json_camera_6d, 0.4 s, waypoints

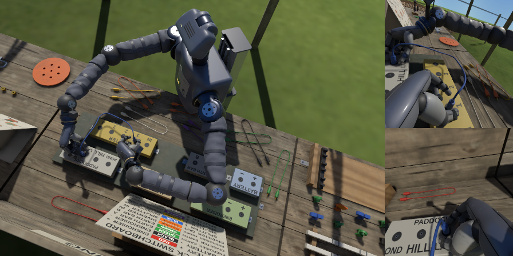R -489 109 1021, 47 70 54, -64 69 -35, 17, tips 15 25 124, 15 69 125, 6 44 72, -10 41 63, -21 39 58. L -266 52 1047, 21 -40 89, 93 35 -6, 16, tips 15 -25 125, 15 -69 125, 7 -43 73, -10 -41 64, -22 -40 58. Base. Camera 1081, 9 -43 -90
{"right": {"position": [-0.489, 0.109, 1.021], "rotation": [0.616, 0.184, -0.766, -0.636, 0.690, -0.346], "gripper": 0.017, "thumb": [0.015, 0.025, 0.124], "index": [0.015, 0.069, 0.125], "middle": [0.006, 0.044, 0.072], "ring": [-0.010, 0.041, 0.063], "little": [-0.021, 0.039, 0.058]}, "left": {"position": [-0.266, 0.052, 1.047], "rotation": [0.288, -0.847, -0.448, 0.935, 0.350, -0.062], "gripper": 0.016, "thumb": [0.015, -0.025, 0.125], "index": [0.015, -0.069, 0.125], "middle": [0.007, -0.043, 0.073], "ring": [-0.010, -0.041, 0.064], "little": [-0.022, -0.040, 0.058]}, "base": [0.000, 0.000, 0.000]}

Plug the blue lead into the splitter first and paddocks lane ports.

{"right": {"position": [-0.489, 0.107, 1.018], "rotation": [0.616, 0.184, -0.766, -0.636, 0.690, -0.346], "gripper": 0.017, "thumb": [0.015, 0.025, 0.124], "index": [0.015, 0.069, 0.125], "middle": [0.006, 0.044, 0.074], "ring": [-0.010, 0.041, 0.065], "little": [-0.021, 0.039, 0.059]}, "left": {"position": [-0.263, 0.012, 1.004], "rotation": [0.459, -0.851, -0.255, 0.861, 0.497, -0.107], "gripper": 0.016, "thumb": [0.015, -0.025, 0.125], "index": [0.015, -0.068, 0.125], "middle": [0.007, -0.043, 0.074], "ring": [-0.010, -0.040, 0.066], "little": [-0.021, -0.040, 0.059]}, "base": [0.000, 0.000, 0.000]}
